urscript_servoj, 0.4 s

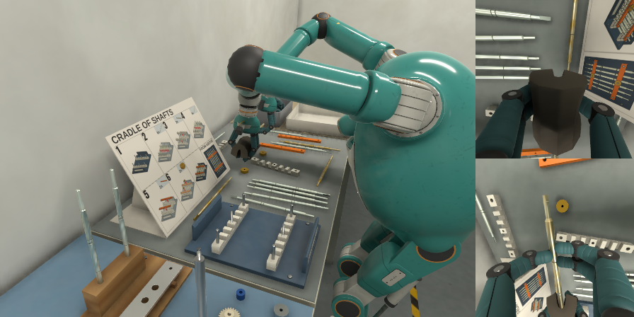R joints 127 56 -111 111 96 -56 -102, 489 -107 125, 17 4 -98, -98 3 -17, 2, tips 0 -11 129, 12 8 130, -12 9 131. L joints 116 46 -98 102 -85 68 78, 483 59 99, 8 0 -100, 100 0 8, 12, tips 0 19 146, 12 -11 147, -12 -11 147. Torso joints 437. Base. Camera 128 961 554, 35 -83 -43, -92 -39 1
servoj([2.2163, 0.9771, -1.9360, 1.9329, 1.6701, -0.9784, -1.7744]) # right
rq_move(250) # right
set_thumb([0.000, -0.011, 0.129]) # right
set_index([0.012, 0.008, 0.130]) # right
set_middle([-0.012, 0.009, 0.131]) # right
servoj([2.0310, 0.8077, -1.7146, 1.7737, -1.4793, 1.1813, 1.3613]) # left
rq_move(230) # left
set_thumb([0.000, 0.019, 0.146]) # left
set_index([0.012, -0.011, 0.147]) # left
set_middle([-0.012, -0.011, 0.147]) # left
set_torso([0.437])
set_base([0.000, 0.000, 0.0000])

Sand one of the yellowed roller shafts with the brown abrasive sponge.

servoj([2.1574, 0.9490, -1.8772, 1.7768, 1.8915, -1.0837, -1.9770]) # right
rq_move(254) # right
set_thumb([0.000, 0.006, 0.116]) # right
set_index([0.012, -0.006, 0.121]) # right
set_middle([-0.012, -0.008, 0.119]) # right
servoj([2.0665, 0.6923, -1.7253, 1.8006, -1.6567, 1.1588, 1.5761]) # left
rq_move(255) # left
set_thumb([0.000, 0.015, 0.145]) # left
set_index([0.012, -0.009, 0.146]) # left
set_middle([-0.012, -0.008, 0.146]) # left
set_base([0.000, 0.000, -0.0001])
